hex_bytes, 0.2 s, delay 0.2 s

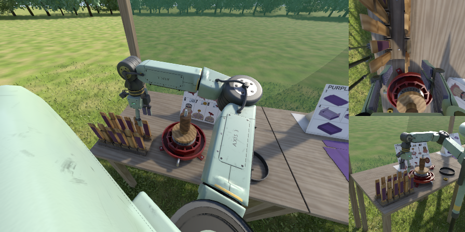R -152 409 411, 0 100 0, 24 0 97, 69. Base. Camera 1352, 0 69 72, 100 0 0

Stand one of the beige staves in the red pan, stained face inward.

80080089C800800800C51800800800
